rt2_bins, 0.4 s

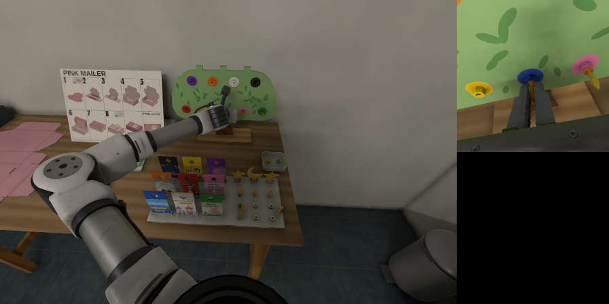R 928 41 902, 86 -5 -50, -5 -100 1, 8. Base. Camera 252 2 1342, 72 2 -69, 3 -100 0

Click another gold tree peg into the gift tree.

0 128 128 128 128 128 128 190 128 128 128
